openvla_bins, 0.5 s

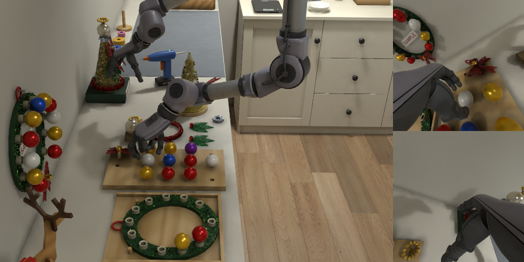R -248 -191 1837, -1 86 51, -92 -21 33, 96, tips 15 -12 123, 26 105 124, 5 106 125, -16 106 122, -40 102 103. L -147 65 1592, -1 86 50, 96 -14 26, 47, tips 15 -16 124, 23 -78 125, 5 -78 125, -11 -40 66, -27 -38 59. Base. Camera 935, 1 -86 -51

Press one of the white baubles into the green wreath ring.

128 128 128 128 128 128 255 128 128 128 128 128 128 128 128 128 128 128 128 128 128 128 128 139 135 128 128 128 52 128 117 127 128 135 127 128 135 127 128 128 128 128 128 128 128 128 128
